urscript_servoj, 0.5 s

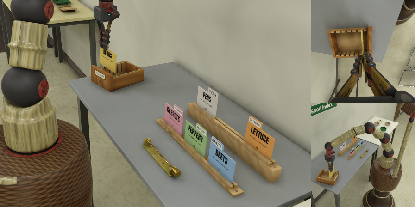R joints -13 22 22 74 4 60 -59, 682 166 196, 2 7 -100, -94 35 1, 2. Torso joints 212. Base. Camera -656 -765 775, 79 39 -48, 46 -89 4
servoj([-0.2212, 0.3900, 0.3801, 1.2830, 0.0729, 1.0526, -1.0263])
rq_move(250)
set_torso([0.212])
set_base([0.000, 0.000, 0.0000])

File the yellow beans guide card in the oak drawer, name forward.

servoj([-0.2170, 0.3898, 0.3806, 1.2837, 0.0735, 1.0518, -1.0311])
rq_move(254)
set_base([0.000, 0.000, 0.0001])
